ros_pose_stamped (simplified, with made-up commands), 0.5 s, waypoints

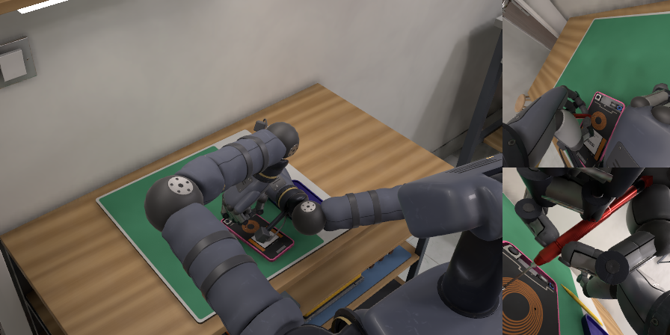R 681 36 835, 77 -5 -64, 62 31 72, 0, tips 35 65 102, 21 42 64, 5 40 64, -10 38 59, -22 38 55. L 548 107 844, -10 -18 -98, -12 -97 19, 0, tips 18 -36 107, 19 -57 108, 6 -45 63, -11 -43 56, -22 -42 51. Base. Camera -283 470 1796, 69 -31 -66, -39 -92 2
right_pose: {position: {x: 0.6809, y: 0.0364, z: 0.8351}, orientation: {x: 0.541, y: 0.725, z: 0.234, w: 0.356}}
right_gripper: {position: 0.0000}
right_thumb: {thumb_x: 0.0348, thumb_y: 0.0651, thumb_z: 0.1019}
right_index: {index_x: 0.0207, index_y: 0.0417, index_z: 0.0639}
right_middle: {middle_x: 0.0054, middle_y: 0.0400, middle_z: 0.0642}
right_ring: {ring_x: -0.0099, ring_y: 0.0380, ring_z: 0.0590}
right_little: {little_x: -0.0221, little_y: 0.0378, little_z: 0.0548}
left_pose: {position: {x: 0.5483, y: 0.1070, z: 0.8445}, orientation: {x: 0.992, y: -0.067, z: -0.043, w: 0.093}}
left_gripper: {position: 0.0000}
left_thumb: {thumb_x: 0.0178, thumb_y: -0.0363, thumb_z: 0.1066}
left_index: {index_x: 0.0191, index_y: -0.0570, index_z: 0.1082}
left_middle: {middle_x: 0.0061, middle_y: -0.0453, middle_z: 0.0629}
left_ring: {ring_x: -0.0105, ring_y: -0.0430, ring_z: 0.0558}
left_little: {little_x: -0.0218, little_y: -0.0417, little_z: 0.0510}
base: {forward: 0.0000, left: 0.0000, turn_left: 0.000}

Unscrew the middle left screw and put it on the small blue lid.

right_pose: {position: {x: 0.6811, y: 0.0365, z: 0.8350}, orientation: {x: 0.541, y: 0.725, z: 0.234, w: 0.356}}
right_thumb: {thumb_x: 0.0343, thumb_y: 0.0655, thumb_z: 0.1017}
right_index: {index_x: 0.0206, index_y: 0.0417, index_z: 0.0645}
right_middle: {middle_x: 0.0054, middle_y: 0.0397, middle_z: 0.0643}
right_ring: {ring_x: -0.0099, ring_y: 0.0380, ring_z: 0.0589}
right_little: {little_x: -0.0218, little_y: 0.0374, little_z: 0.0550}
left_pose: {position: {x: 0.5484, y: 0.1088, z: 0.8486}, orientation: {x: 0.943, y: -0.316, z: -0.067, w: 0.079}}
left_thumb: {thumb_x: 0.0186, thumb_y: -0.0437, thumb_z: 0.1026}
left_index: {index_x: 0.0194, index_y: -0.0523, index_z: 0.1060}
left_middle: {middle_x: 0.0062, middle_y: -0.0451, middle_z: 0.0628}
left_ring: {ring_x: -0.0108, ring_y: -0.0432, ring_z: 0.0554}
left_little: {little_x: -0.0213, little_y: -0.0417, little_z: 0.0510}
